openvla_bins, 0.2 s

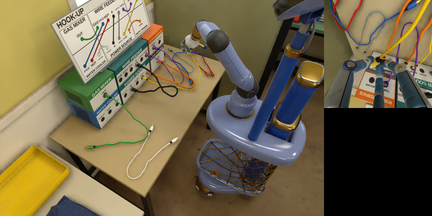R 155 -375 1486, -27 28 92, -78 50 -38, 9, tips 0 -18 149, 5 8 147, -5 8 146. Base. Camera 1911, -4 -64 -76

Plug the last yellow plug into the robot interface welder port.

94 107 140 127 101 95 73 128 128 128 128 128 128 128 128 128 128 128 128
